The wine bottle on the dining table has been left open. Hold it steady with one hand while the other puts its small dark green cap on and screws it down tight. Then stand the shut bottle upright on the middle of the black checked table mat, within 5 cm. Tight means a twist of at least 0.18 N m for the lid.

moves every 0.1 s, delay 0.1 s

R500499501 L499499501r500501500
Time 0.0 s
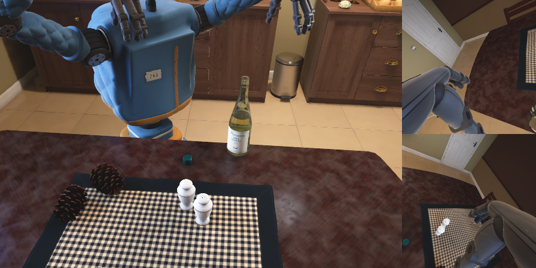C537 R454564435500600500564500424096t517487622i529606624m506607625r482607621e375561444 L560575478500600500435500576096t517513622i529394623m506393625r482393621e564563564

R501504499501500498500 L494501499t500495502i499506501m500506500r501506500
R503511495502501496500 L485504496t500489502i499511501m500512500r501512500
R506520490504503493500 L474507492i499511501m500512500r501512500
R509527487506503490500 L466510489t500489500i499512500m500512500r501512500
R510533484507503488500 L459513486500499500500t500490500i499511500m500512500r501511500
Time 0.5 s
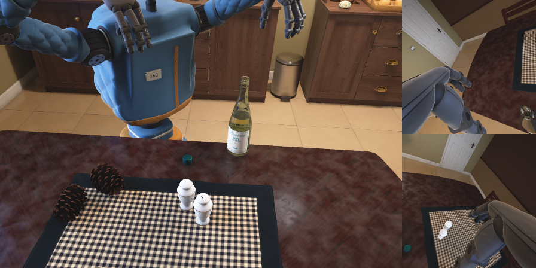C537 R457571432508600505562499422096t517487622i529606623m506607625r482607621e373565442 L551578475499600500435500576081t517502624i528406625m506405625r483405621e563563561

R511538482508504487500 L455515485t500490500i500504500m500505500r500505500e485496476
R512540481509505486500 L453515484t500496500i500504500m500505500r500504500e483496476
R513540481509505486500 L453515485t499500500i500499500m500501500r500502500e481497474
R513540481508504486500 L454517485t500495500i500505500m500503500e479499472
R513541481508504485500 L455519485500499500500t500499500i500502500m500501500
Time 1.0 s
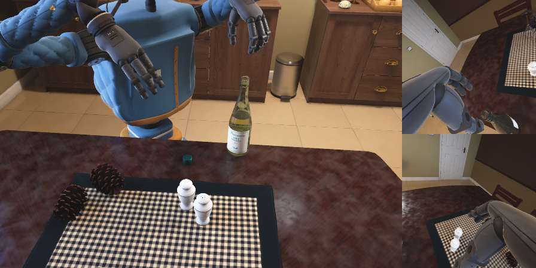C537 R465593422533592519555497417096t517487622i529606623m506607625r482607621e365582438 L526587465500600500435500576063t517493624i527414625m506414625r484414621e555561548

R513541481508505485500 L457522486t500495500i500503500m500502500
R513540481508505486500 L459526487t501486499i499508500m500505500
R514541482509504486500e495516501 L462531488499500500500t500501500i500499500m500500499
R514541482509504486500e498512499 L465535489t500504500m500499500
R513538483508505486500 L470539490500499500500
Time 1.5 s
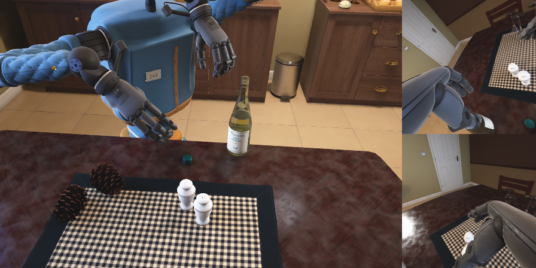C537 R473616411558575530548498412096t517487622i529606623m506607625r482607621e359595439 L503602457500600500434500575051t517486624i527419625m506417624r484415621e543563533

R511535484507505488500 L475543492e485517479
R509529487505503490500 L480546494e488518482
R508521490504502492500 L485547496
R505513495503502495500 L490549498e499533483
R502504499 L493550499499499500500e501541484
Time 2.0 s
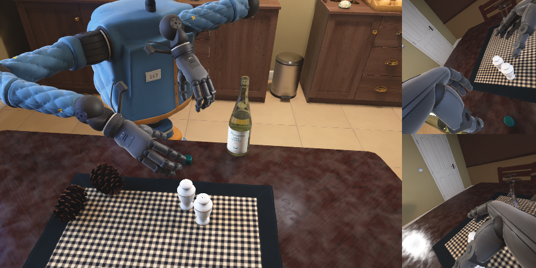C537 R479632403573559534542500409096t517487622i529606623m506607625r482607621e360600437 L491628452500600500433500574059t517491624i527416625m506416625r484415621e535572522

R501499501 L494550500e501548485
L494550500e501551488
L495549499e499555491
L495544499e497551494
L496536500500499500500e496543498
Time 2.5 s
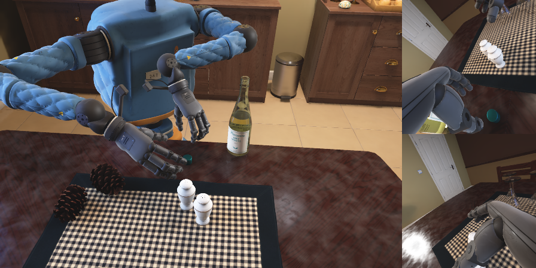C537 R479633403574558534542500409096t517487622i529606623m506607625r482607621e361601437 L488656451500600500432500574059t517491624i527415625m506416625r484415621e535599515

L497528501e496531500
L498516501
L500506501
hold
hold
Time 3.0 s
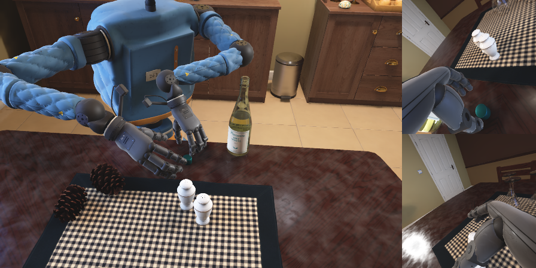C537 R479633403574558534542500409096t517487622i529606623m506607625r482607621e361601437 L487667450500600500432500573059t517491624i527415625m506416625r484415621e534612514

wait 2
R500498502
R501497503 L500497502
R501496504
hold
R500498502 L500498502
hold
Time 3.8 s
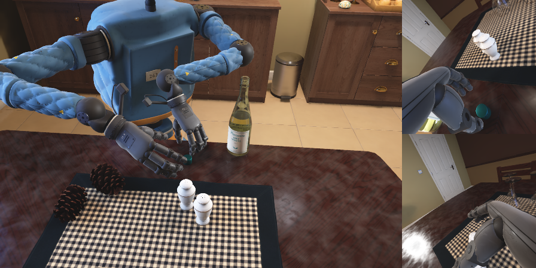C537 R479632403574558534542500409096t517487622i529606623m506607625r482607621e361600437 L487667451500600500432500573059t517491624i527415625m506416625r484415621e534612514

L500499502t500499500i500501500m500502500r500502500
L501506502t500495500i500504500m500505500r500505500e501510501
L502515502m500505500e501521503
L502522501i500505500m500505500r500505500e499525504
L501526501t500496500i500505500m500505500r500505500e498529505
L501524502i500505500m500505500r500505500e498526505
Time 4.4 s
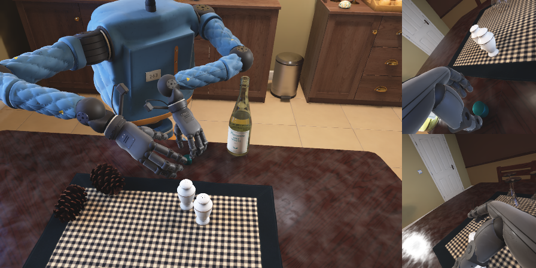C537 R479632403574558534542500409096t517487622i529606623m506607625r482607621e360601437 L488673451500600500432500573050t517486624i527419625m506421625r484420621e534619515

L501518502t500496500i500505500m500505500r500505500e498521505
L500509501t500496500i499506500m500505500r500505500e498513504
Lt500496500i499506500m500505500r500505500
Lt500495500i499506500m500505500r500505500
Lt500495500i499506500m500505500r500505500
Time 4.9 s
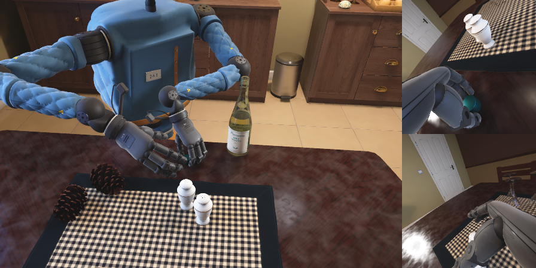C537 R479632403574558534542500409096t517487622i529606623m506607625r482607621e360601437 L488682451500600500432500573037t517481624i526428625m506429625r485428621e533628517

Lt500495500i499506500m500505500r500505500
Lt500498500i500503500m500505500r500505500
Lt500500499i500501500m500505500r500505500
Lt500494499i500504499m500501500r501507500
Lt501482496i499510497m500503498
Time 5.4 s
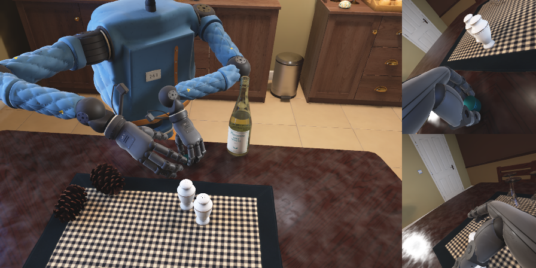C537 R479632403574558534542500409096t517487622i529606623m506607625r482607621e361601437 L488682451500600500432500573029t517479624i525433625m506435625r486435621e533628517

Lt502476494i499513496m500504498
Li499513496m500505497
Lt503478494i499514496m500507498
Lt504477494i499515496
R500494502e501503499 L500494502i499515495m500507497e497511505
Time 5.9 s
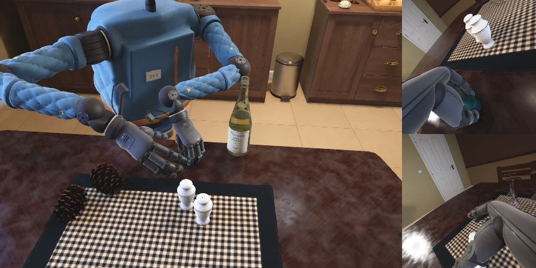C537 R479632403574558534542500409096t517487622i529606623m506607625r482607621e361601437 L488682451500600500432500573025t516476623i525434625m506435624r486441621e533628517

R500485503499500500500e501504501 L500485502499500500500t504476493i499516495e491520513
R499477503e501500502 L500478502m500508497e485518517
R499473502e502496502 L500474502t504475493e480512517
R500474501e504496501 L500475501t504473491i499518494e477509516
R501478501e505497501 L500478500t504471491i498519494m500509497e476507515
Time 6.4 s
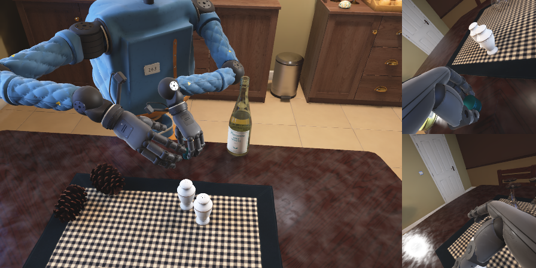C537 R479623404574558534542499409096t517487622i529606623m506607625r482607621e360600438 L488673451500600500432500573025t516475624i525434625m506435624r486441621e527635524

R502485501e506500501 L500485501500500500500e475506515
Re506507501 Lt505471490e476511513
Le484511507
R501500501
R501497501500500500500
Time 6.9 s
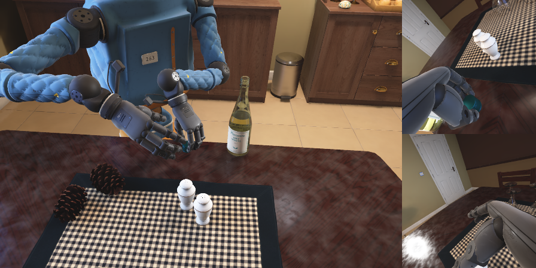C537 R479618404574558534542500409096t517487622i529606623m506607625r482607621e362601439 L488667451500600500432500573024t516475623i525433625m506434625r486441621e515640531

hold
L500497502
L500490502500499500500e502493495
R500498501 L501481501500498500500e506485490
L503470502500496499500e511475485
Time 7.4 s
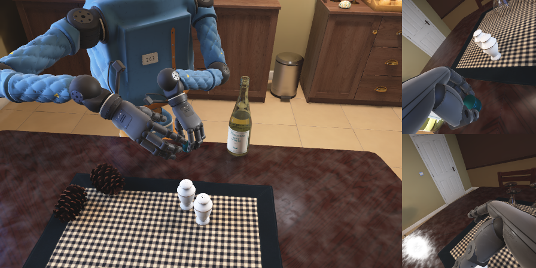C537 R479617403574558534542500409096t517487622i529606623m506607625r482607621e362601439 L488665451500600500431500573024t516474623i525433625m506434625r486441621e516640530

L505461504500493498500e515466482
L508457505499491498500e515461482
L509457505499490498500e519449482
L511457505499489498500e523431482
L514455506499487497500e520422486
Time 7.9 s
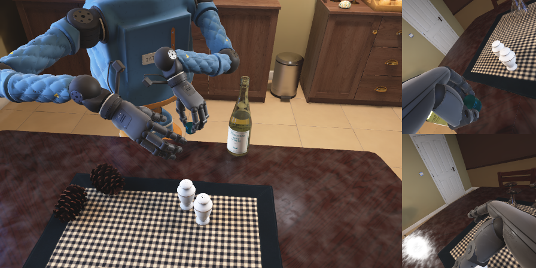C537 R479617403574558534542500409096t517487622i529606623m506607625r482607621e362601439 L491646452503600499422503563024t516474623i525433625m506434625r486441621e524620521

R502500505 L515452507500486497500e512423492
R507503512500499500500 L516450508500486497500t505473491i498520493m500510496e505428498
R513507520500497499500 L517450509499485497500e500433503
R519510528500496499500 L518451509499485497500e496439507
R523514533501496500500 L519452509499485497500
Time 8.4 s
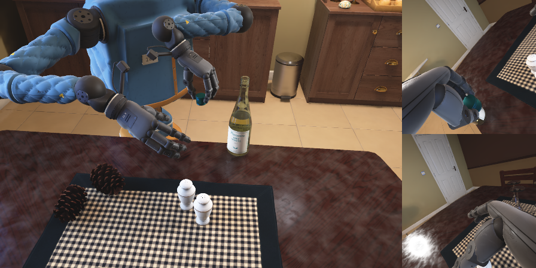C537 R482619408574558536544500410096t517487622i529606623m506607625r482607621e363602439 L500620456510599499409510540024t517475624i525433625m506435625r486441621e530579518

R526516538500495500500 L520453510499484496500e488447512
R528518540500495499500 L523456510499483496500e486450514
R528517540501495499500 L525460511499483496500e488460515
R528517541501494499500 L529470513499483496500e492470514
R528519541500494499500 L535487515499483496500e501482512
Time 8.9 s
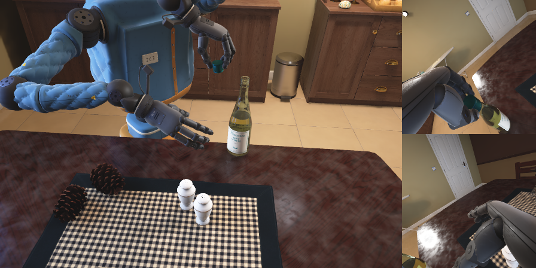C537 R496629428571556543552500414096t517487622i529606623m506607625r482607621e372611437 L512596460517599501402517509024t517475624i525433625m506435625r486441621e525551526

R529519539500495500500 L538502516499484496500e509493509
R529520538500495500500 L535515515499486497500e513503504
R529521536500495499500 L527522512499489498500
R527522531500495499500 L514523508500493498500
R523521525500495499500 L504517504500496498500
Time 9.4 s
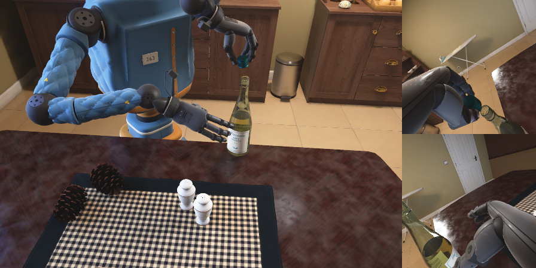C537 R512641449566555550560500420096t517487622i529606623m506607625r482607621e388624438 L531599468522597505404522481024t517475624i525433625m506435625r486441621e530548530

R518517518500497500500 L500508502
R512512512500498500500 L500501502500500500500
R506505507 L500499502
hold
hold
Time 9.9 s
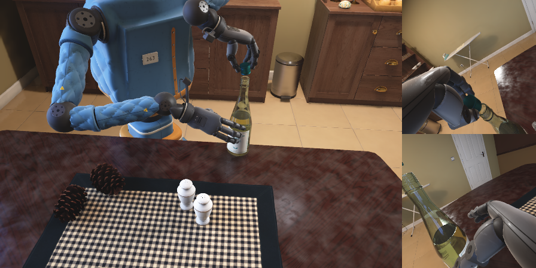C537 R521649458564555554565500424096t517487622i529606623m506607625r482607621e397632441 L532604469523597506406524478024t517475624i525433625m506435625r486441621e531551529

hold
hold
hold
R499498500
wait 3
R508505508t500504501i500496501m500496500r500496500 L498499498
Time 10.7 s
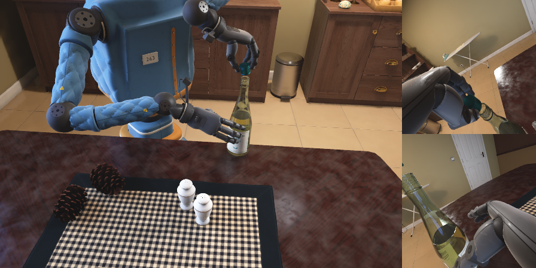C537 R521649458564555554565500424096t517487622i529606623m506607625r482607621e397632441 L532604469523597506405524478024t517475624i525433625m506435625r486441621e531551529

R517512514m500495500r500495500 L497500496
R523516518i500496501m500495500r500495500 L498501498
R524515520t500506501i499494500m500495500r500495500
R520512519t500508501m500495500r500495500
R514508514i500495500m500495500r500495500
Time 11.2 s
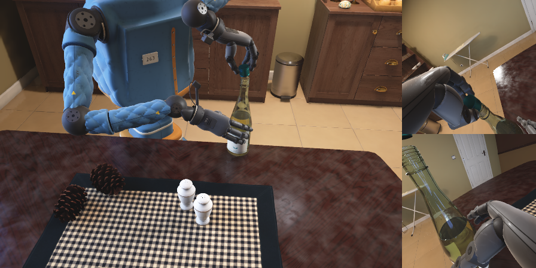C537 R530656464564555554565500424092t517492623i528600625m506601625r483601621e406639446 L531604467523597506405524478024t517475624i525433625m506435625r486441621e530552528

R507504507t500504500i500495500m500495500r500495500
R502500503t500503500i499495500m500495500r500495500
Rt500503500i500495500m500495500r500495500
Rt500504500i500495500m500495500r500495500
Ri499495500m500499500r500495500
Rt500503500i500497500m500499500r500495500
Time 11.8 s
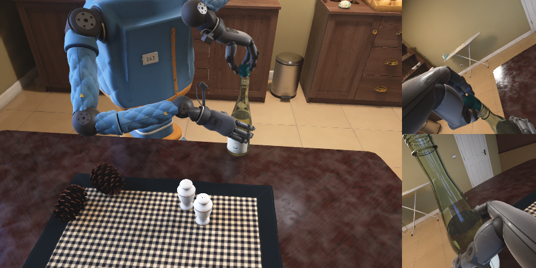C537 R534659468564555554565500424073t517501624i527590625m506593625r483591621e410642449 L531604467523597506405524478024t517475624i525433625m506435625r486441621e530551528

R500499502t500515501i499492501m500496500r500498500
Rt501527499i499486500m500492499r500497500
R499500501t501530498i499484500m500491500r500496500
R500501501t501530497i499483499m500490499
Rr500495500
Ri499483499
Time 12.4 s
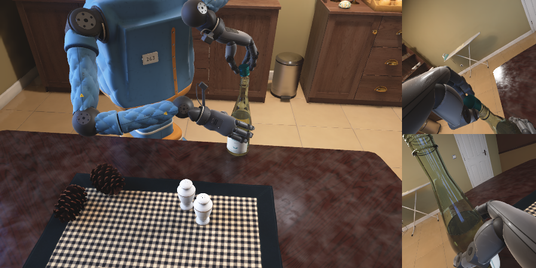C537 R534659468564555554565499424069t517504624i527589625m506592625r484590621e410642449 L531604467523597506405524478024t517475624i525433625m506435625r486441621e530551528

hold
hold
L500500501
L499502501
L499504502
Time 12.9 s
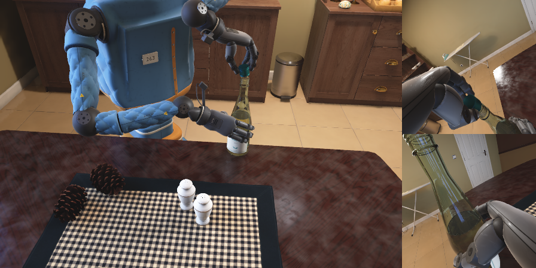C537 R534659468564555554565499424069t517504624i527588625m506591624r484590621e410642449 L531604467523597506405524478024t517475624i525433625m506435625r486441621e530552528

L499504502
L500504502
L501504501
L502503501
L503501502
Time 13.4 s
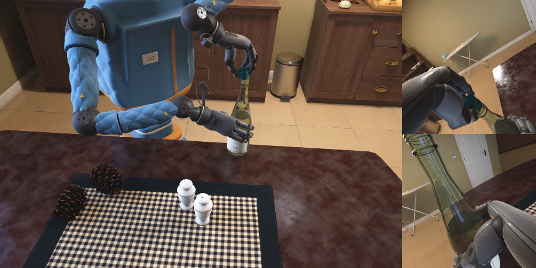C537 R534659468564555554565499424069t517504624i527588625m506591624r484590621e410642449 L531607467523597506405524478024t517475624i525433625m506435625r486441621e530553527

L504500503
L504499503
L502500502499500503500e507505501
L502501502498500506500e511507502
L503503502498500509500e511502506
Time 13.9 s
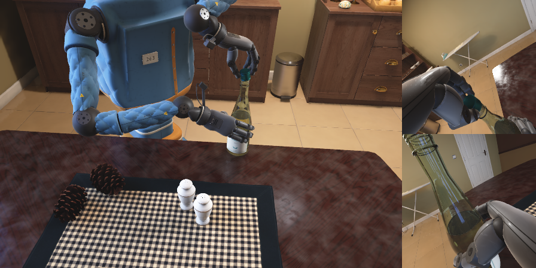C537 R534659468564555554565499424069t517504624i527588625m506591624r484590621e410642449 L532608467521598505405522478024t517475624i525433625m506435625r486441621e533554528

L504503502498500511500e509496508
L503503502497500512500e509495508
L502503502497500511500
R500501501 L501504502
L500504502500500502500
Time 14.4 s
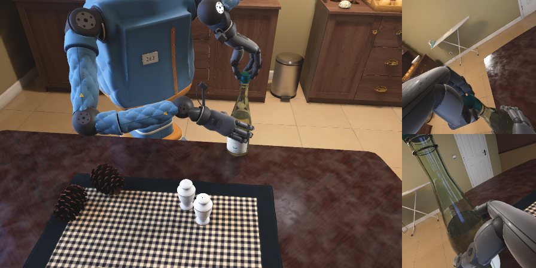C537 R534659468564555554565499424069t517504623i527588625m506591624r484590621e410642449 L533611468502600500403502477024t517475624i525433625m506435625r486441621e539553533

L499503501
L499503501
hold
Rt502529498r500495500
hold
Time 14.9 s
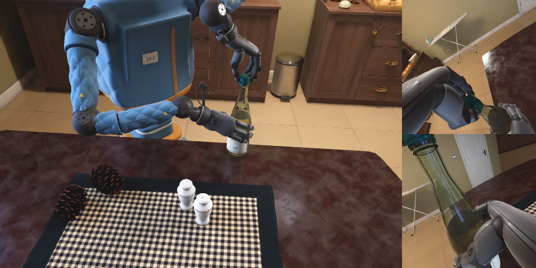C537 R534659468564555554565499424069t517504623i527588625m506591624r484590621e410642449 L533612468500600500403500477024t517475624i525433625m506436624r486441621e539554533

hold
L500501501500512500500
L501501501500526500500
L501501502500539501500e523494524
L501501501500549501500
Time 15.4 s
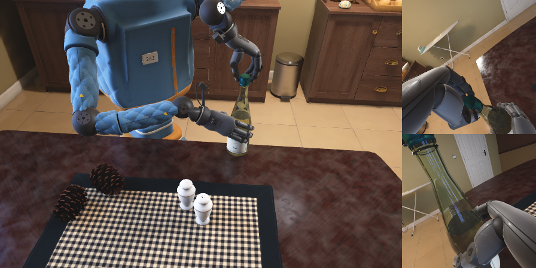C537 R534659468564555554565499424069t517504624i527588625m506591624r484590621e410642449 L533612468500600500400500496024t517475624i525433625m506436624r486441621e543553536

L501501501500554500500
L500501501500554500500e535512536
L500501501501552500500
L500501501501550500500e527520529
L500501500500546500500
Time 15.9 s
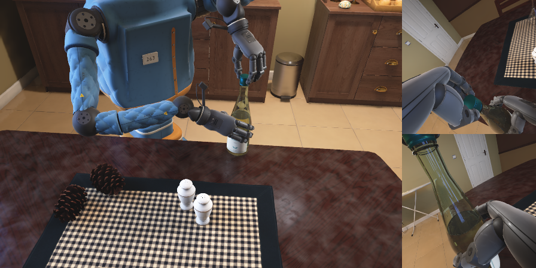C537 R534659468564555554565499424069t518504624i527588625m506591624r484590621e410642449 L533612468500600500440500580024t518475624i525433625m506436624r486441621e560556554

L499501500500543500500
L499500500500541501500e512520510
L500500500500539501500
L499500500500539500500
L499500500500539500500t502472491i498521493m500508497
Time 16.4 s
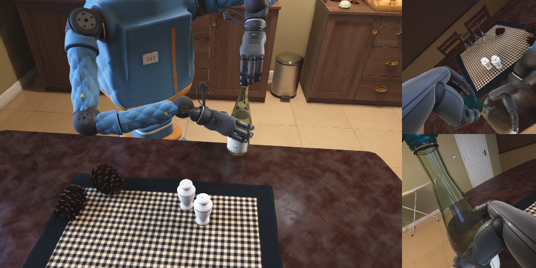C537 R534659468564555554565499424069t518504624i527588625m506591624r484590621e410642449 L533612467500600500516500599024t518475624i525433625m506436624r486441621e568567563

L499500500500540500500
L499500500500541500500
L498500500500544500500
L498500500500549499500
L498500500500552499500
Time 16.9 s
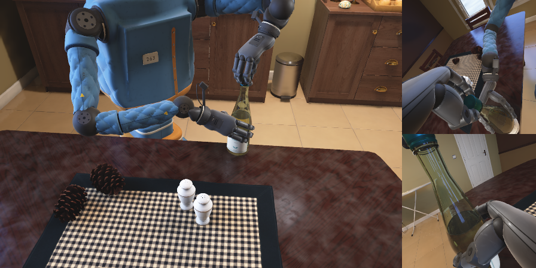C537 R534659468564555554565499424069t518504624i527588625m506591624r484589621e410642449 L533613467500600500581501558024t517475624i525434625m506436624r486441621e566579552

L498500500501553499500
L498499501501545499500e459493457
L498499501500532499500
L500499502500521499500
L500499502500514499500
